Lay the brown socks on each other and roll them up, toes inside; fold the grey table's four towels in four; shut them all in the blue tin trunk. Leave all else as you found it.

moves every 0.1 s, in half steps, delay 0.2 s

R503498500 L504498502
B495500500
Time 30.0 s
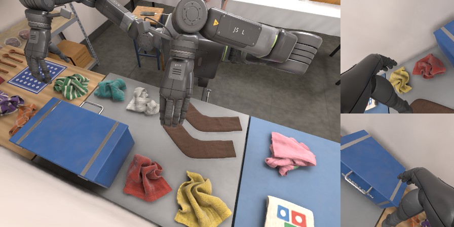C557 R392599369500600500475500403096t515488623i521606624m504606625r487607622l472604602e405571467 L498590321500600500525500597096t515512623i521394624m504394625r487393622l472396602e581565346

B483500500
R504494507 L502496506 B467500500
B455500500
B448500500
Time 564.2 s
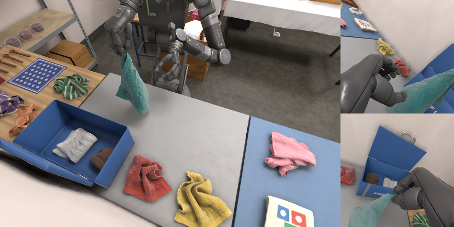C557 R456586376496597476439478424000t513541625i521551626m504552626r487548621l472549610e407560452 L488624392425531442439500580041t515481625i521425625m504426625r487425622l473423609e577648453

R495500512500460500500 L520494496502522496500
R496500511500460500500 L519494494500522497500
R495500510501462502500 L518496493500522497500
R495500510500462500500 L516498491502522496500
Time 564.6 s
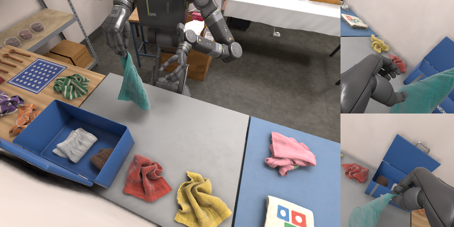C557 R456586378502597476460479411000t513541625i521552626m504552626r487548621l472549610e399561454 L492624391418533454451500587041t515481625i521425625m504426625r487425622l473423609e587642455

R495500510500460500500 L515498490502522496500
R495502510500460500500 L511498488500522497500
R495500510500460500500e465516517 L508498488500522497500
R495500510500462500500 L507498486500520497500
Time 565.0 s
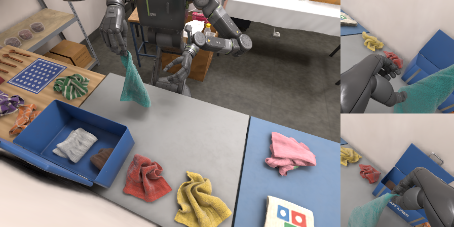C557 R456587379507597478486479403000t513541625i521552626m504552626r487548621l472549610e391565457 L495624390412535467465500594041t515481625i521425625m504426625r487425622l473423609e597632457

R495498510499462498500 L505498485502520496500
R497500508499460498500 L504500486500522494500
R495500507500460500500 L504500486499522496500
R497498508500460500500 L505498485500522497500
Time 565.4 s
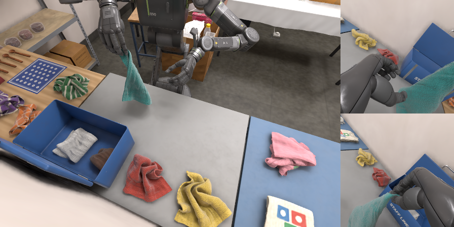C557 R455587381513597480513479403000t513541625i521552626m504552626r487548621l472549610e385569460 L497624387409537481479500598041t515481625i521425625m504426625r487425622l473423609e602624457

R497498508502460499500 L505498485500522497500
R497500508502460499500 L504498486500522497500
R497500508500460500500 L501500486500520494500t500497500i500503500m500503500r500502499l500502500
R497500508500460500500 L498500486500520494500t500494499i500502500m500501500l500503500
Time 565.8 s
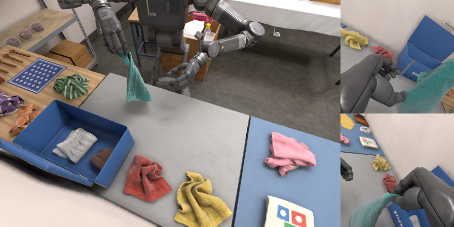C557 R455588382518597485539479410000t513541625i521552626m504552626r487548621l472549610e382574461 L498625384408540495495500600041t515481625i521425625m504426625r487425622l473423609e605615455

R497500508500462500500 L495500485499520496500t500498500i500502500m500502500r500502500l500501500
R497502508500462500500 L493502485500520497500l500501500
R498500510500460500500 L488502484499520496500t500501500
R497500508501460502500e519506486 L484504485499520496500e477508473
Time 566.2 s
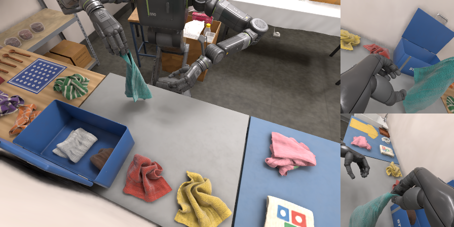C557 R455588384522597492564479426000t513541625i521552626m504552626r487548621l472549610e383580459 L498625380410542510511500599035t515478625i521428625m504428625r488427622l472425609e603610450

R497498508501460502500 L483502486499520496500e474512473
R497498508500460500500 L483504486499518496500
R498500510500460500500 L480504486497518497500
R498502510501460502500 L478504484497518497500
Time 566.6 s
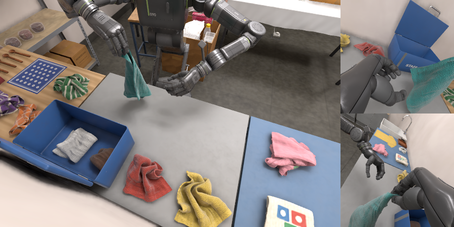C557 R454589385522597499583480447000t513541625i521552626m504552626r487548621l472549610e387581455 L495627377413545522525500597035t515478624i521428625m504428625r488428622l472426609e598613445

R498500510501460502500 L478504484499520496500
R499500508501462502500 L480504486499518496500
R498500507501464502500 L481504487497518497500
R498500507501468502500 L482504489497516497500
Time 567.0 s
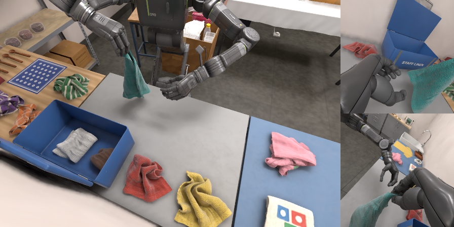C557 R454589387521598505594481472000t513541625i521552626m504552626r487548621l472549610e395581451 L491628374418547533537500593035t515478624i521428625m504428625r488428622l472426609e590616439

R497498508501472502500 L484502490499512498500
R497498508501478502500 L486500493500510497500
R498498507500482500500 L489500496499508498500
R500498506500486500500 L492500497499506498500
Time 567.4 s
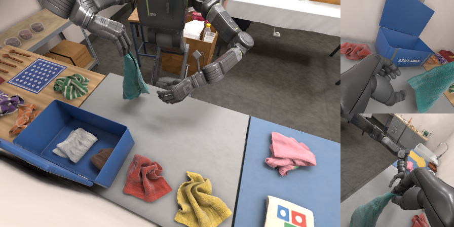C557 R454590388519598511598482493000t513541625i521552626m504552626r487548621l472549610e403578448 L488630371423549541547500588035t515478624i521428625m504428625r488428622l472426609e584618435

R500498506500490500500 L494500500499504498500
hold
hold
L497498503
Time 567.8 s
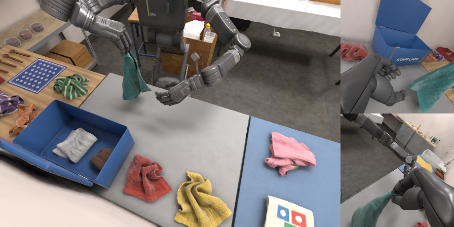C557 R454590388518598513598482501000t513541625i521552626m504552626r487548621l472549610e406577447 L487630370425550544550500586035t515478624i521428625m504428625r488428622l472426609e582618433

hold
hold
hold
hold
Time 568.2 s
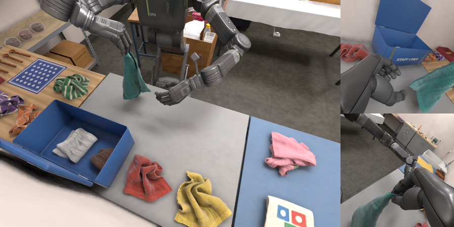C557 R454590388518598513598482501000t513541625i521552626m504552626r487548621l472549610e407577447 L487630370425550544550500586035t515478624i521428625m504428625r488428622l472426609e581618433

hold
L495496504500502500500t500498500i500502500m500501500r500501500l500501500
L488498505499506498500t500496500l500502500
L480500507499510498500t500499500i500501500r500501500
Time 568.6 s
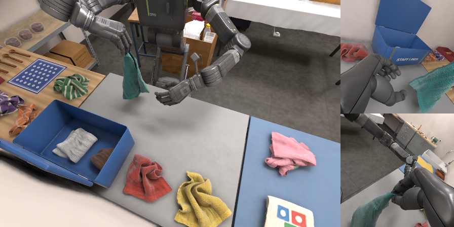C557 R454590388518598513598482501000t513541625i521552626m504552626r487548621l472549610e407577447 L487630370425550544550500586035t515478624i521428625m504428625r488428622l472426609e581618433

L471502509499512498500
L467502510497514497500
L465502512497516497500t500498500i500502500m500502500r500502500l500502500
L466504513497516497500t500496500m500501500
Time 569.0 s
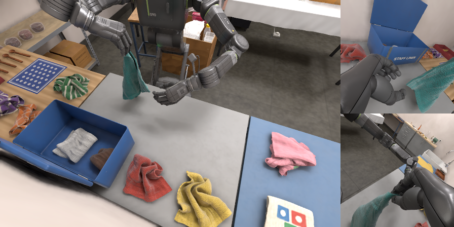C557 R454590388518598513598482501000t513541625i521552626m504552626r487548621l472549610e407577447 L484630371428551548555500583032t515476624i521430625m504429625r488429622l472427609e578618431

L469506516499512498500t500498500m500502500
L475508517499506498500t500496499i500503500
L477510517t500501500i501500500
L479510518i500499500e496502498
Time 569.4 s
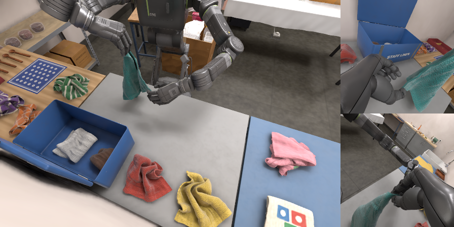C557 R454590388518598513598482501000t513541625i521552626m504552626r487548621l472549610e407577447 L478632374434553554564500577028t515474624i521432625m504431625r488431622l472429609e571619428

L480512517500500500500i500499500
L482512518
L482512518
L483510517
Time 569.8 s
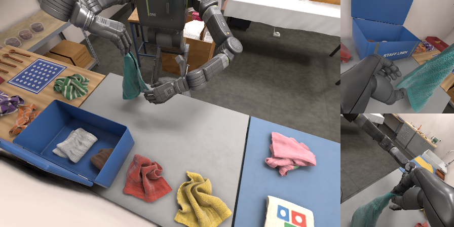C557 R454590388518598513598482501000t513541625i521552626m504552626r487548621l472549610e407577447 L473635377435553555564500577028t515475624i521432625m504432625r488431622l472429609e571620428

L485510516
L488508513
L491504508
L495500504
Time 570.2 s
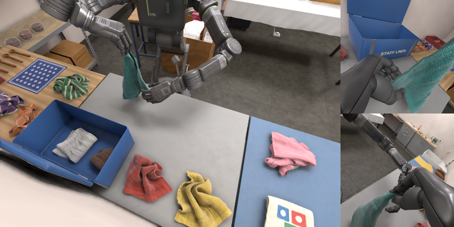C557 R454590388518598513598482501000t513541625i521552626m504552626r487548621l472549610e407577447 L470637380435553555564500576028t515475624i521432625m504432625r488431622l472429609e570621429

hold
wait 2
Lt500495500i500505500m500505500r500505500l500505500
hold
Lt500495500i500505500m500505500r500505500l500505500
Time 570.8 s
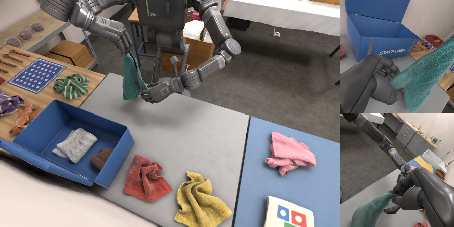C557 R454590388518598513598482501000t513541625i521552626m504552626r487548621l472549610e407577447 L469638380435553555564500577027t515474624i521432625m504432625r488431622l472429609e570622429

Lt500496500i500505500m500505500r500505500l500506500
Lt500496500i500505500m500505500r500505500l500506500
Lt500496500i500505500m500505500r500505500l500506500
Lt500496500i500506500m500505500r500505500l500506500
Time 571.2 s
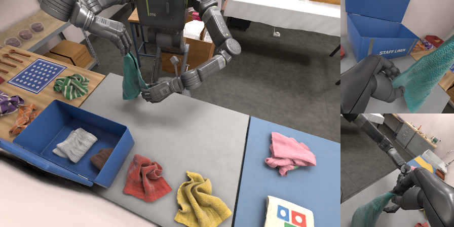C557 R454590388518598513598482501000t513541625i521552626m504552626r487548621l472549610e407577447 L469638380435553555564500577016t515469624i521438626m504438625r488437622l472436609e570622429

Lt500496500i500506500m500505500r500505500l500506500
Lt500495500i500506500m500505500r500506500l500505500
Lt500495500i500506499m500505500r500506500l501506500
Lt500494500i500507499m500505500r500506500l501506500
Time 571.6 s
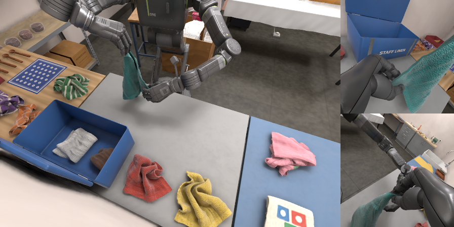C557 R454590388518598513598482501000t513541625i521552626m504552626r487548621l472549610e407577447 L469638380435553555564500577003t515463625i521446626m504445626r488445622l472445610e570622429

Lt500492499m500506499r500505500
Lt500493498i499505499m500502499
Lt501485495i499508497m500504498
Lt501479492i498512495m500506496
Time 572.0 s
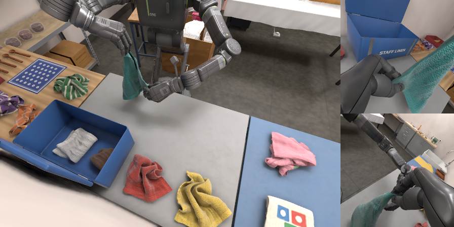C557 R454590388518598513598482501000t513541625i521552626m504552626r487548621l472549610e407577447 L469638380435553555564500577000t515463626i522448626m504449626r487451622l473451610e570622429

Lt502477492i498513495
hold
Lt502478492
Lm501507497
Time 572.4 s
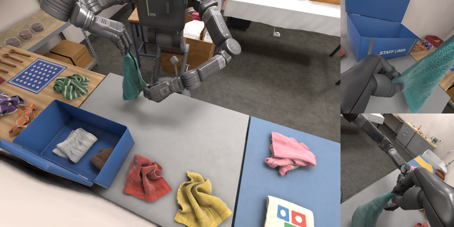C557 R454590388518598513598482501000t513541625i521552626m504552626r487548621l472549610e407577447 L469638380435553555564500577000t515461625i521447626m503449626r488453622l473452610e570622429

hold
hold
R500498503498504501500 L501496502499500498500
R500500503498508501500 L504494502497500497500
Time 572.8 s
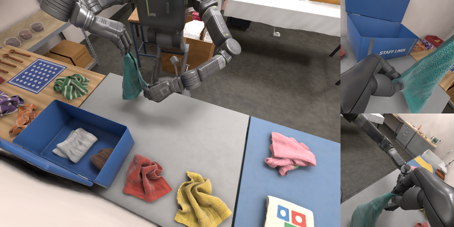C557 R454590388518598513598482501000t513541625i521552626m504552626r487548621l472549610e407577447 L469638380435553555564500577000t515461626i520448626m503449626r488453622l473452610e570622429

R500502503499514498500 L510492499493500495500
R500502506499520498500 L514492498490498495500
R501504504499528498500e452516518 L519490497489498494500
R502504506497532500500 L521488497488498492500
